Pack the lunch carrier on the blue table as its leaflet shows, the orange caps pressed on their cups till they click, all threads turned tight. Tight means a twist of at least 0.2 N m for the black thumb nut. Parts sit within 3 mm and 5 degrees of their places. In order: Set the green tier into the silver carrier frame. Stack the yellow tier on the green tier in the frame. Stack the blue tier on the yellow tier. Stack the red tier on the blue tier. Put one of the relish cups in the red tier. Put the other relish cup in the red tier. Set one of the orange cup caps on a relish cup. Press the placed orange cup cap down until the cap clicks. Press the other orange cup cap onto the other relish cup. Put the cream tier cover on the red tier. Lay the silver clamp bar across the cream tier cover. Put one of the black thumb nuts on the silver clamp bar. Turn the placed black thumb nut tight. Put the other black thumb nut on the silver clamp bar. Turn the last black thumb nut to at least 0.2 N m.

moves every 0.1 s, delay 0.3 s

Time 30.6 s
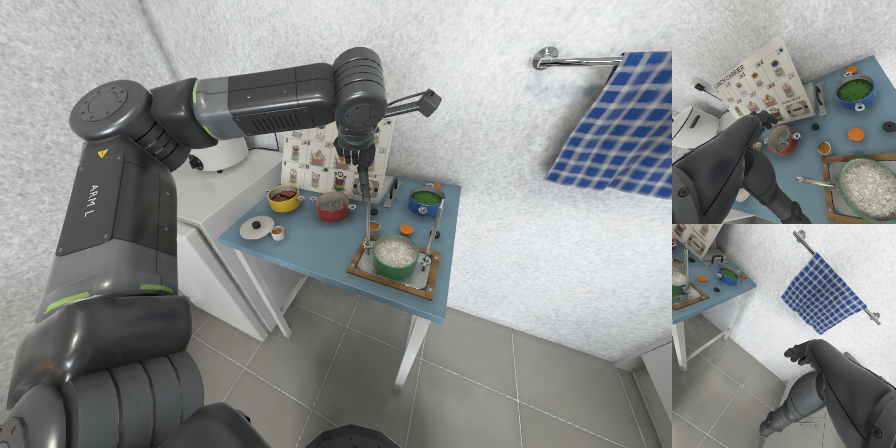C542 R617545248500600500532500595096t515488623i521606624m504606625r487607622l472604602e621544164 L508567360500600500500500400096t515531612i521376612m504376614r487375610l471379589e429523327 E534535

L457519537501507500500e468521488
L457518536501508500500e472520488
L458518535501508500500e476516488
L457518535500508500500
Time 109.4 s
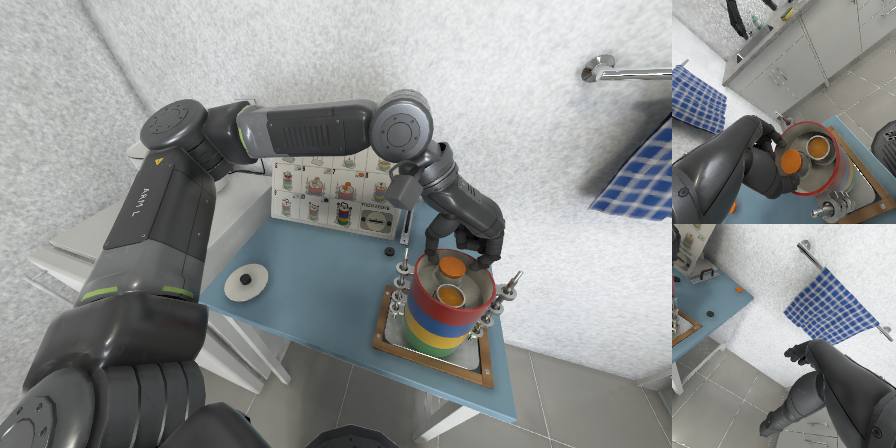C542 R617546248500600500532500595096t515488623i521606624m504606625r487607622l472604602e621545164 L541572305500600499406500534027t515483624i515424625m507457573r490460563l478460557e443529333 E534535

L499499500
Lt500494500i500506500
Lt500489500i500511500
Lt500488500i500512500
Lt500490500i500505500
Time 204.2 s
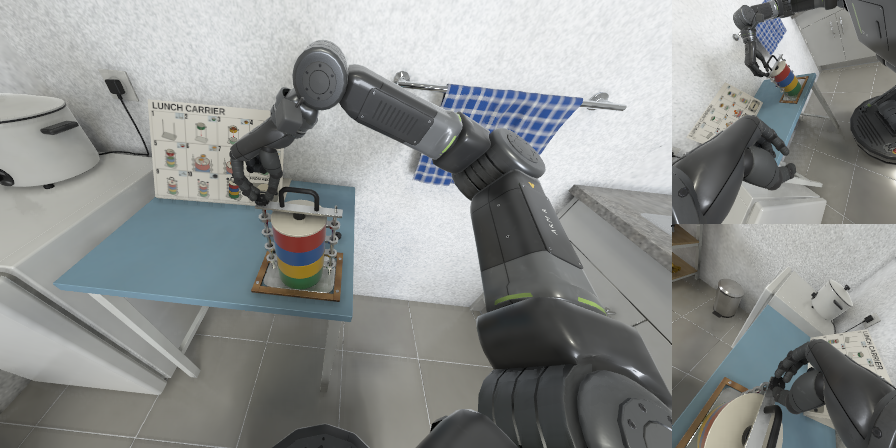C542 R471562337500600500402500521012t515533624i524560625m506560624r490541566l479539559e569538332 L387545253501600500431501428005t515468624i515438626m506457574r490460566l478461559e378538175 E469535

R501505499500564500500m500502502e454467493
R501505499500566500500e448466489
R501505498499568499500m501503503e443456478
R501503499500559499500e450453470
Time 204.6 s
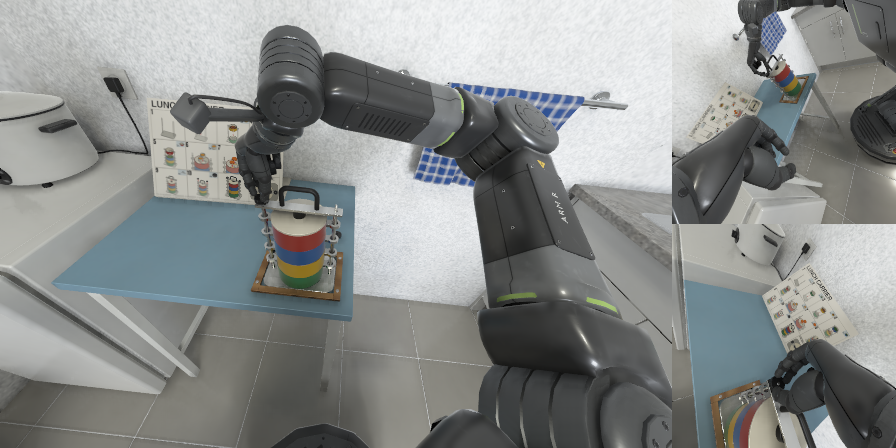C542 R470561337500600500445500583011t515533624i524560625m506559624r490540566l479539559e562526330 L387545253501600500431501428005t515468624i515438626m506457574r490460566l478461559e378538175 E469535

R502498499500536499500m501504503e469464474
R502495500501505500500e497478484
R503495500500471501500e527492497
R504496500500448501500e549510510
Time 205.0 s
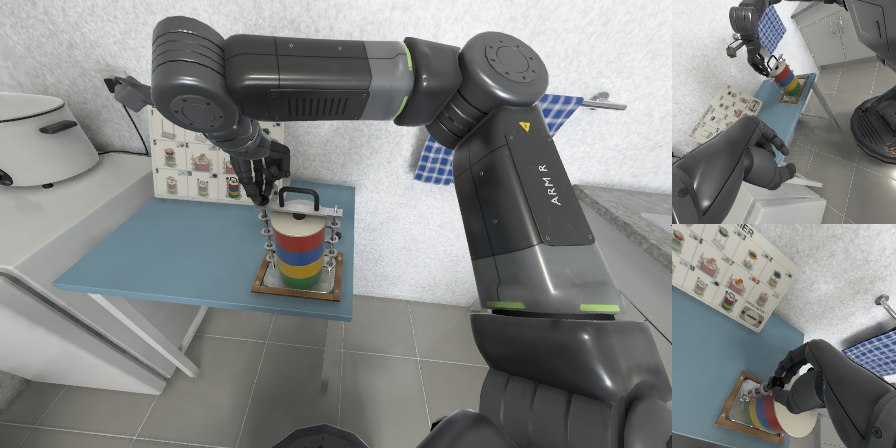C542 R470562337500600500526500597012t515533624i524561625m506559625r490540566l479539559e542511322 L387545253501600500430501428005t515468624i515438626m506457574r490460566l478461559e378538175 E469535

R504498500500436501500m500499499e558525517
R503499500501435501500e556532516
R502498501501437501500m499498499
R501498500501440501500
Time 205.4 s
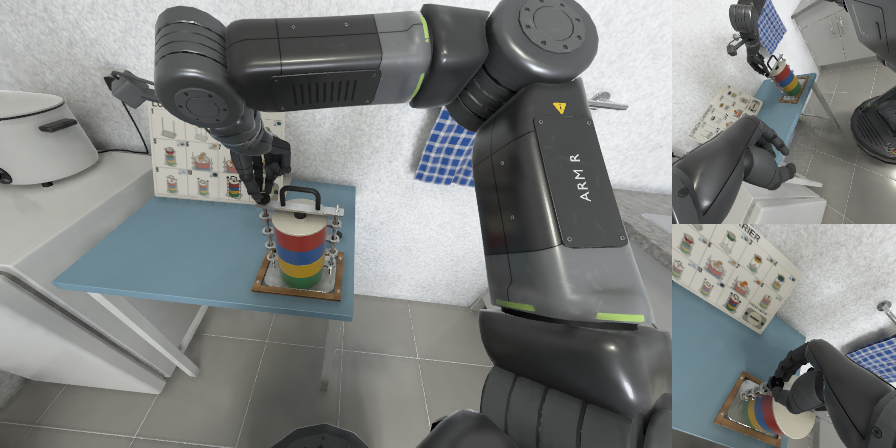C542 R471560337501600499513501599013t515533624i524560625m507562627r490540566l479539559e550507320 L387545253501600500430501428005t515468624i515438626m506457574r490460566l478461559e378538175 E469535

R501498501500444501500e527532509
R502499501500445501500
R502498501500446501500e502539514
R501499501500445501500
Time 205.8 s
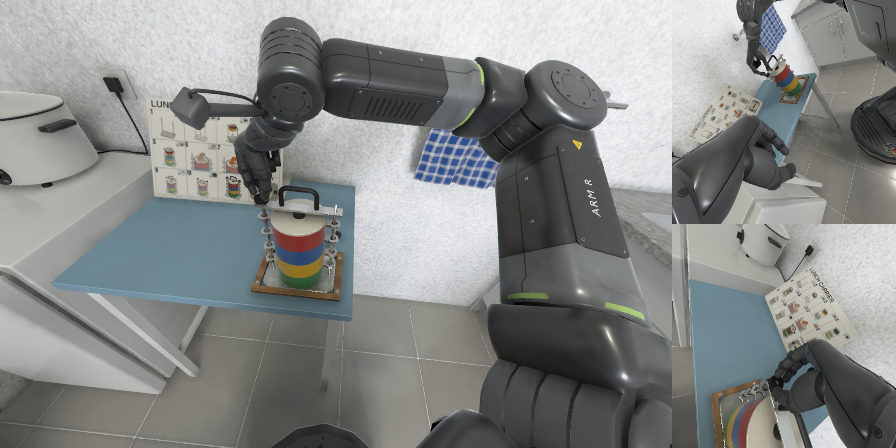C542 R471560336501600500427501569012t515533624i524560625m506560626r490540566l479539559e567519325 L387545253501600500431501428005t515468624i515438626m506457574r490460566l478461559e378538175 E469535

R501500502500444501500
R501500501500440501500
R501500500500441501500
R500504500500461501500
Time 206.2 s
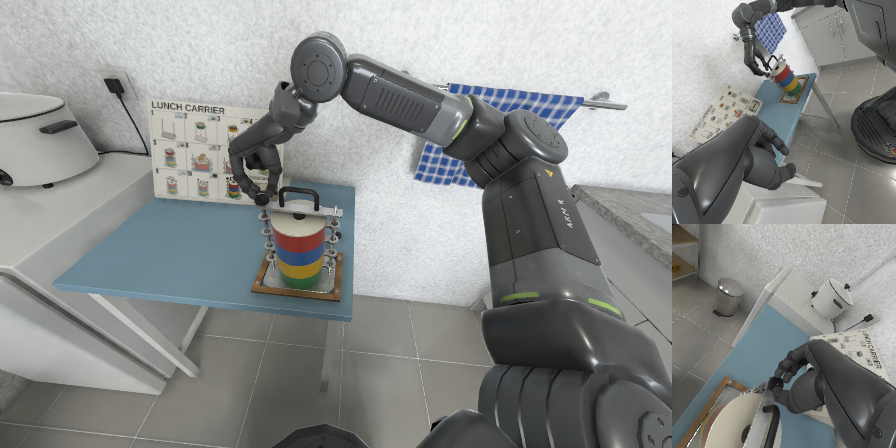C542 R471560337501600500401501512012t515533624i524560625m506560626r490540566l479539559e569533330 L387545253501600500431501428005t515468624i515438626m506457574r490460566l478461559e378538175 E469535

R500508499500489500500e493502501
R502506499500523499500
R504505500500547499500
R504504500500557499500m501502501e542479489
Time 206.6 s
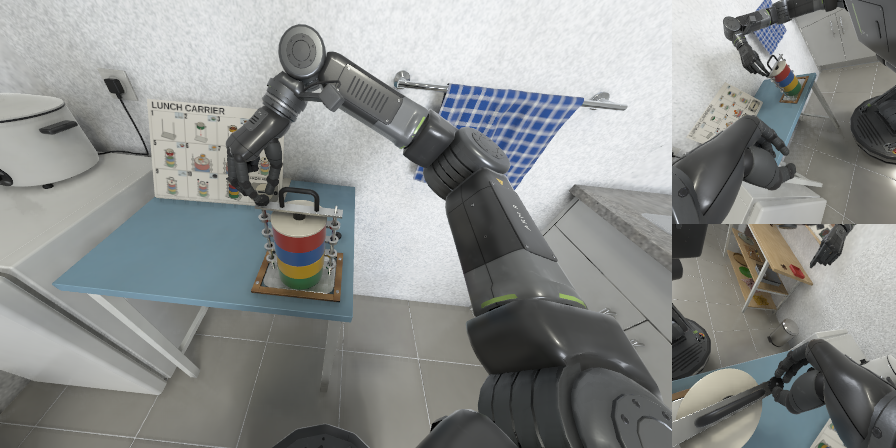C542 R471561337499600500423500437012t515533624i524560625m506560626r490540566l479539559e556540334 L387545253501600500431501428005t515468624i515438626m506457574r490460566l478461559e378538174 E469535

R503504500500557500500e532468485
R503504500500555500500m501501501e522464484
R502505500500554500500m500500501
R502504499499554500500
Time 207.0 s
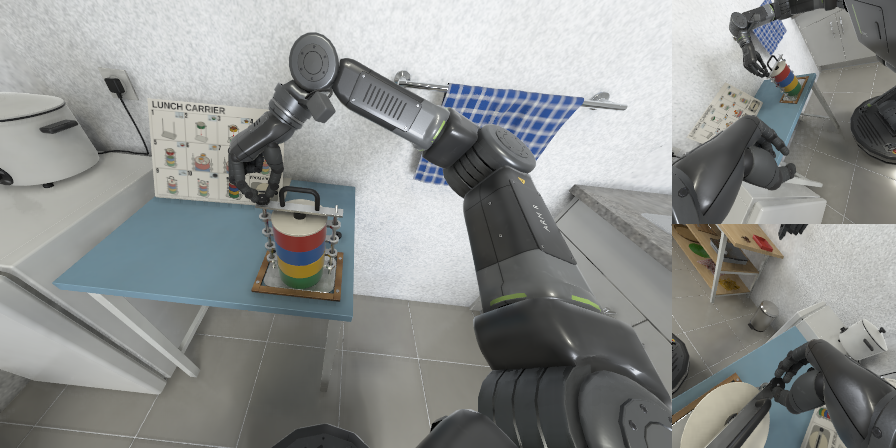C542 R471562337500600500403500478012t515533624i524560625m506560625r490540566l479539559e566536332 L387545253501600500430501428005t515468624i515438626m506457574r490460566l478461559e378538175 E469535

R502505499499556500500
R502505499499558499500m500500502e471467491
R502505499499561499500e458465489
R502505499500564499500e448467487
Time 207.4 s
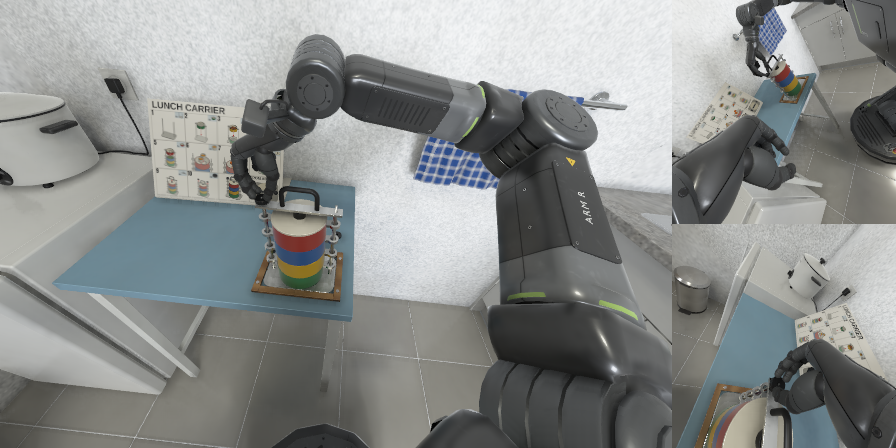C542 R470562337500600500412500547013t515533624i524560625m507561624r490540566l479539559e571524327 L387545253501600500431501428005t515468624i515438626m506457574r490460566l478461559e378538175 E469535

R501505499500567499500e440469483
R501505499500567499500m500501502e439474481
R501504499500549500500
R502504499500526500500m500502503
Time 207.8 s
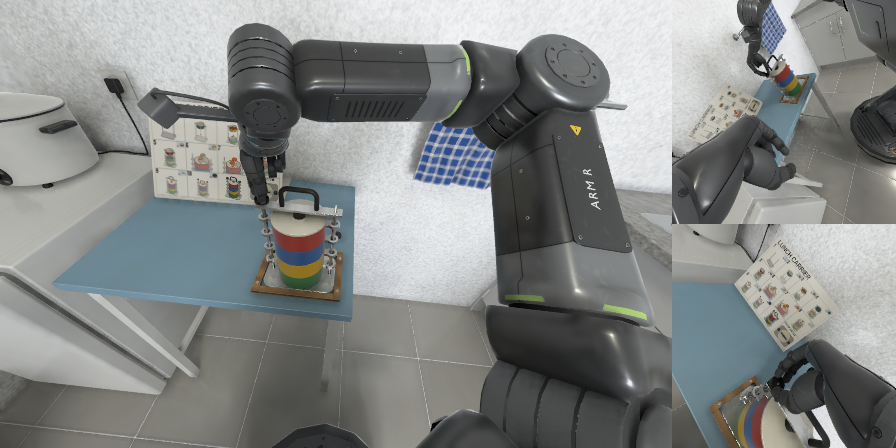C542 R470562337499600500462500592012t515533624i524560625m507560625r490540566l479539559e557511323 L387545253501600500430501428005t515468624i515438626m506457574r490460566l478461559e378538175 E469535

R502504499500508500500
Rm500503503
hold
Rm500505503
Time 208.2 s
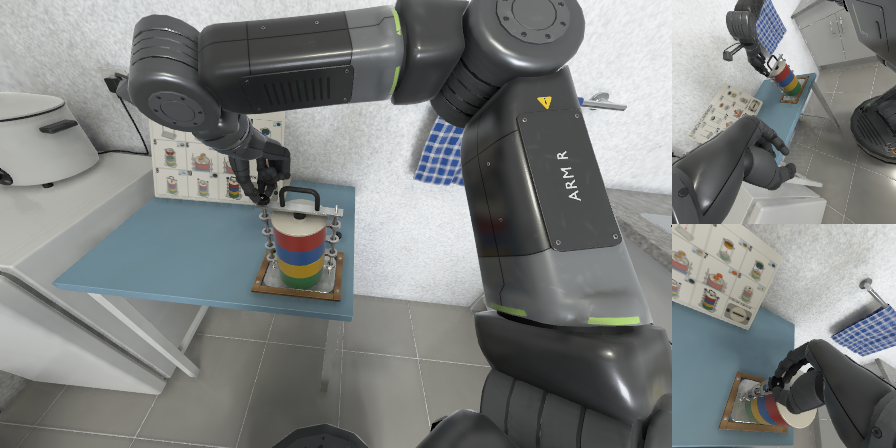C542 R470562337500600500535500594012t515533624i524560625m506559625r490540566l479539559e540504317 L387545253501600500431501428005t515468624i515438626m506457574r490460566l478461559e378538175 E469535

R501501499
R502496499500498501500m500505503
R502495500500480501500m500505503
R503496501500457501500
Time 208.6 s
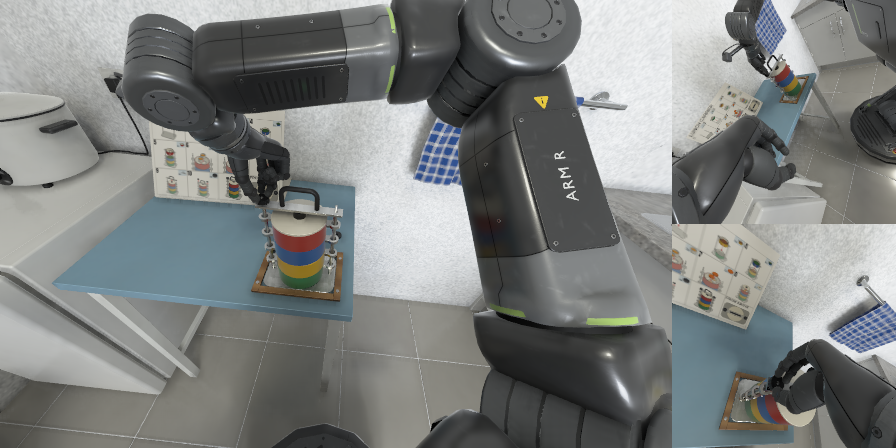C542 R470561337500600500538500593012t515533624i524561625m506558625r490540566l479539559e539504317 L387545253501600500430501428005t515468624i515438626m506457574r490460566l478461559e378538175 E469535

R504498501500440501500m500500499e555517514
R504499500500434501500m500498498e559524514
R502498500501435501500m500497498e553530513
R501498500501438501500
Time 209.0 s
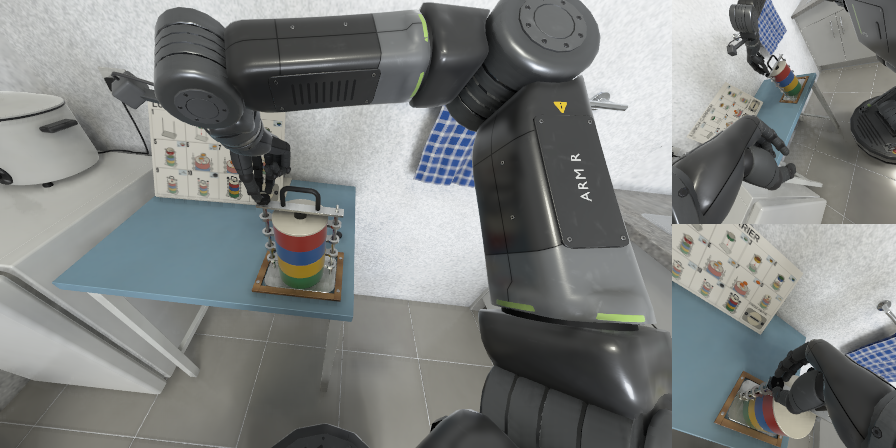C542 R471560337501600499503501600014t515533624i524560625m506563628r490540566l479539559e547505319 L387545253501600500431501428005t515468624i515438626m506457574r490460566l478461559e378538175 E469535

R501499500501443501500m500499499
R502499501500446501500
R502498501500446501500e509537513
R501498501500445501500e492548518 Le500500500
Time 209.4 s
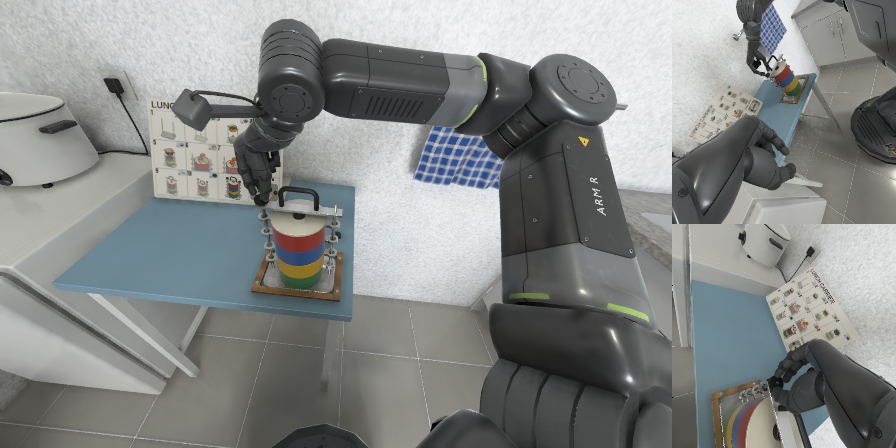C542 R471560337501600500427501568012t515533624i524560625m506560626r490540566l479539559e566516324 L387545253501600500431501428005t515468624i515438626m506457574r490460566l478461559e378538175 E469535

R501499501500444501500e477553520
R501501502499440500500
R501500501499437500500
R500503499500451501500
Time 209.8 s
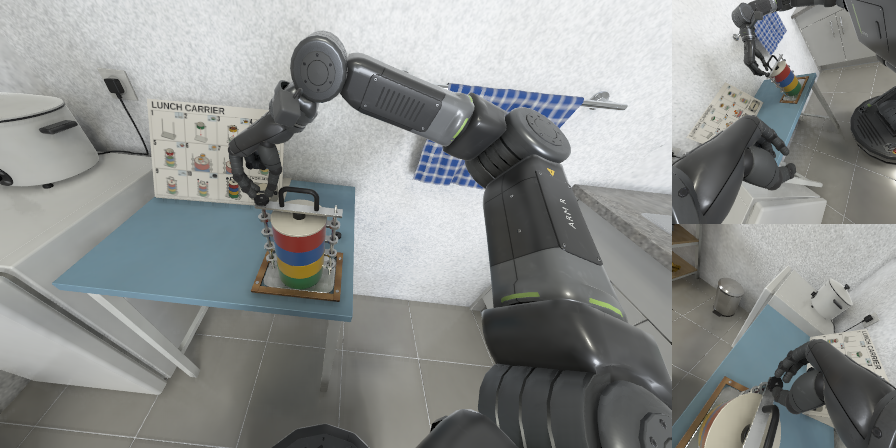C542 R471560337501600501400501502012t515533624i524560625m506560625r490540566l479539559e570531330 L387545253501600500431501428005t515468624i515438626m506457574r490460566l478461559e378538175 E469535

R500507498
R502508499500511500500
R503505500500541499500
R504504500500558499500e542490493
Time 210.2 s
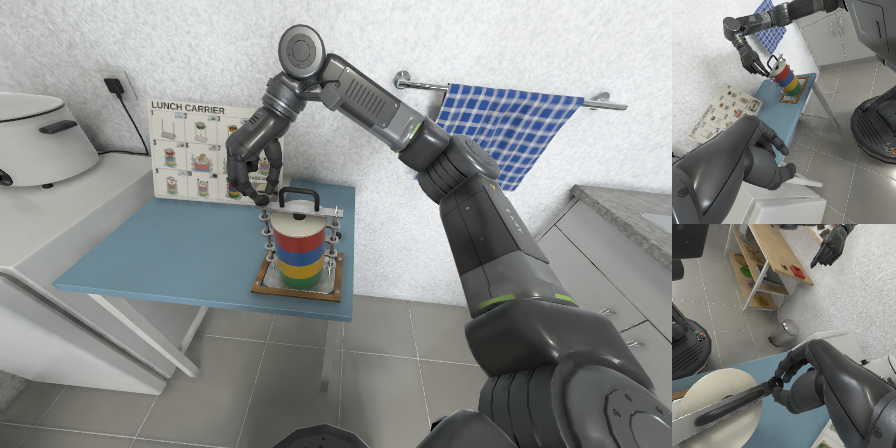C542 R471561337500600500423500436012t515533624i524560625m506560625r490540566l479539559e556543334 L387545253501600500431501428005t515468624i515438626m506457574r490460566l478461559e378538174 E469535

R503504500500561499500e534484492
R502504500499560500500m500500502e523481492
R501504500499558500500e511478493
R502504499500558500500
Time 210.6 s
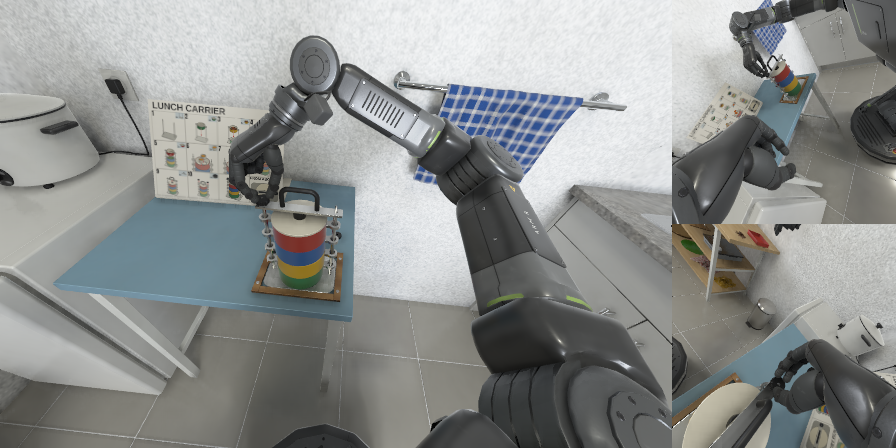C542 R471562337500600501402500482012t515533624i524560625m506561624r490540566l479539559e564542334 L387545253501600500431501428005t515468624i515438626m506457574r490460566l478461559e378538175 E469535

R502505499500559499500
R502505499499560500500
R501505499499563500500e459467494
R501505499499565499500m501502502e450466491
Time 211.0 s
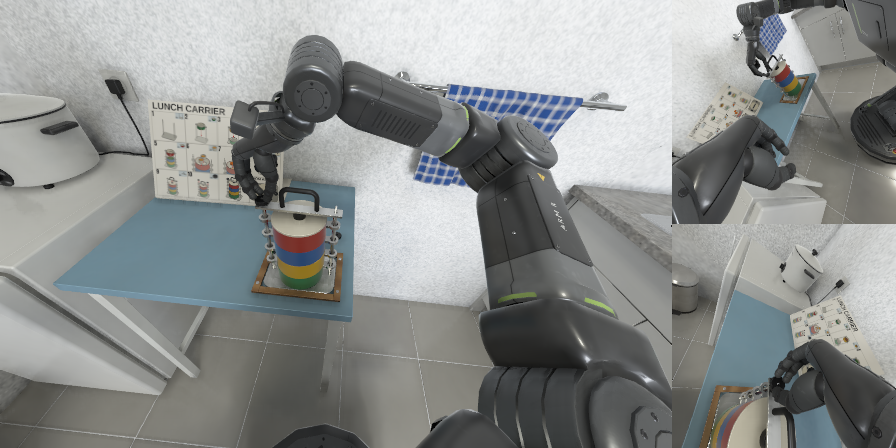C542 R470562337500600500412500547012t515533624i524560625m506560625r490540566l479539559e569534331 L387545253501600500431501428005t515468624i515438626m506457574r490460566l478461559e378538175 E469535

R501505499500566499500e444461484
R501505499500566499500e443453473
R501500499500547499500m500503503e460457471
R502495499500523500500m500504503
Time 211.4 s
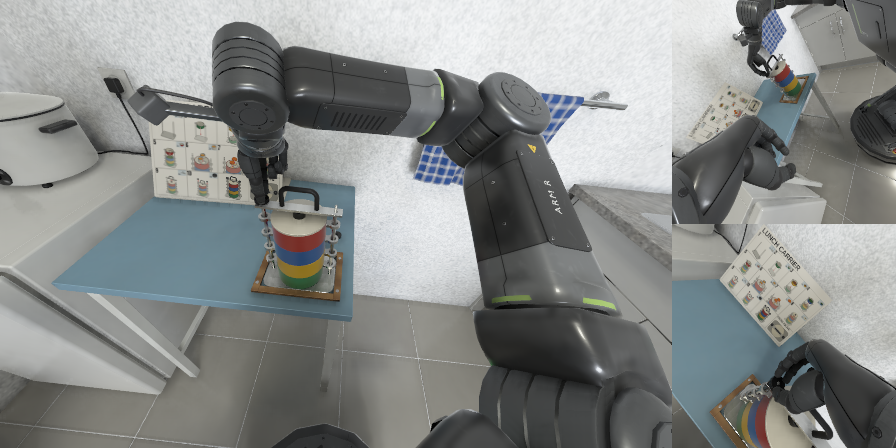C542 R470562337499600499485500599012t515533624i524560625m506559624r490540566l479539559e555522328 L387545253501600500431501428005t515468624i515438626m506457574r490460566l478461559e378538175 E469535

R503495500500487501500m500503503e513491495
R504496501500458501500e539502505
R504497500501440500500m500499499e555513511
R503498499501434501500m500498498e557524513
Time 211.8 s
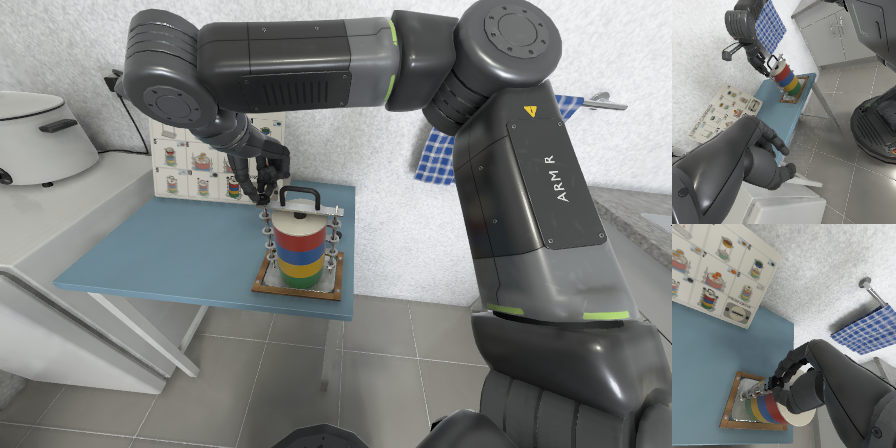C542 R470561337500600500536500593013t515533624i524561626m507561626r490540566l479539559e540507320 L387545253501600500431501428005t515468624i515438626m506457574r490460566l478461559e378538175 E469535

R502499500501436501500
R501499501500439501500
R501499501500442501500
R502498501500445501500
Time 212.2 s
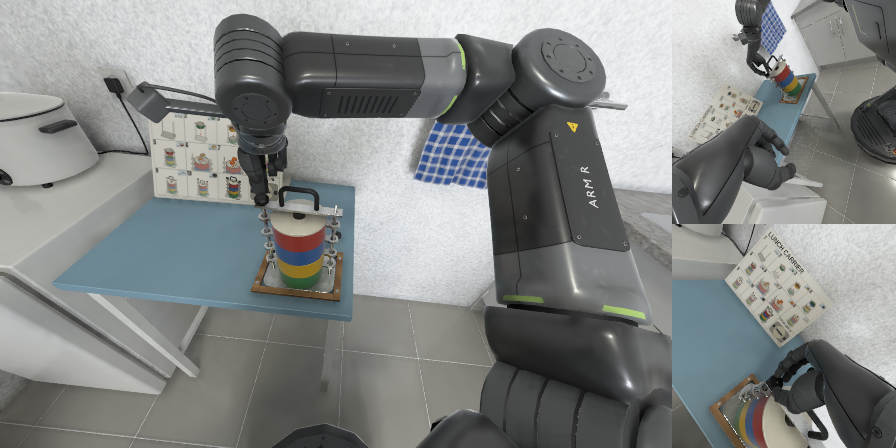C542 R471560337501600500460501592013t515533624i524560625m507561626r490540566l479539559e557511323 L387545253501600500430501428005t515468624i515438626m506457574r490460566l478461559e378538175 E469535

R502498501500447501500e507536512
R501498501500446501500
R501500501500445501500
R501500501500442501500
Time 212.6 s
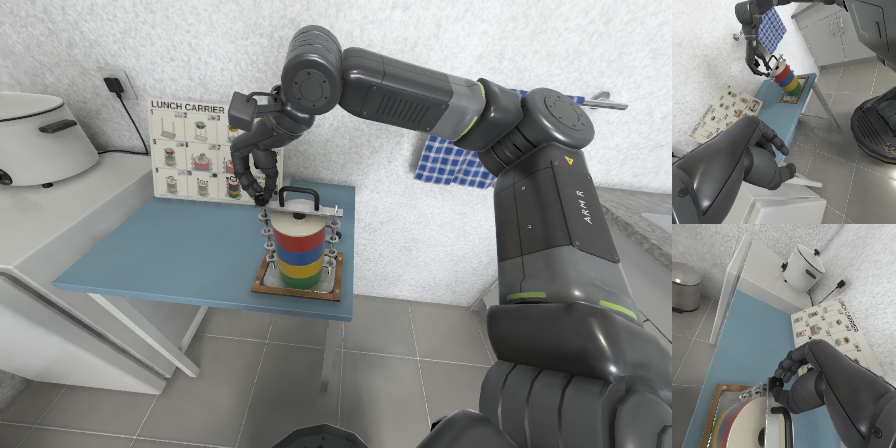C542 R471561337501600500411501546012t515533624i524560625m507560626r490540566l479539559e570524327 L387545253501600500431501428005t515468624i515438626m506457574r490460566l478461559e378538175 E469535

R501500501500437500500
R500502500500449501500
R500507499500473501500
R502508499500506500500
